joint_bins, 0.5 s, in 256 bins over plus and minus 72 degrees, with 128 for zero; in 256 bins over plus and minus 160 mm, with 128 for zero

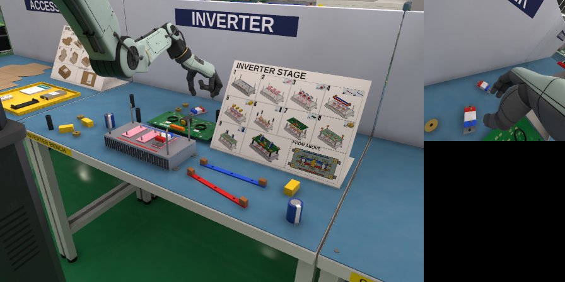R joints -14 28 68 -33 -76 81, 747 62 109, 18 11 -98, 50 -87 0, 54, tips 19 20 148, 31 92 150, 8 93 150, -13 48 79. Torso joints 763. Base. Camera -287 -534 517, 78 42 -46, 48 -88 0

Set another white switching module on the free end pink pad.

128 127 130 128 127 128 119 128 128 128 128 128 128 128 128 128 128 128 128 128 199 125 119
